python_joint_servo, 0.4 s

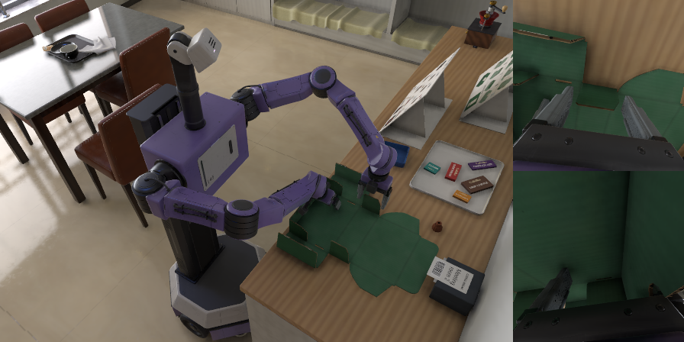R joints 93 -4 69 81 -69 -46 7, 426 212 20, 3 50 -87, -100 5 0, 92. L joints 112 38 49 81 -43 -81 -38, 581 262 65, 0 0 -100, 100 -5 0, 80. Torso joints 675. Base. Camera 796 -718 1174, -42 57 -71, 84 54 -6
right.servo_j([1.628, -0.070, 1.196, 1.421, -1.196, -0.797, 0.117])
right.gripper.move(0.092)
left.servo_j([1.963, 0.665, 0.860, 1.407, -0.757, -1.412, -0.671])
left.gripper.move(0.080)
torso.move(0.675)
base.move(0.000, 0.000, 0.000)

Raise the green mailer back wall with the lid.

right.servo_j([1.604, -0.083, 1.189, 1.392, -1.204, -0.785, 0.102])
left.servo_j([1.942, 0.662, 0.857, 1.396, -0.775, -1.382, -0.686])
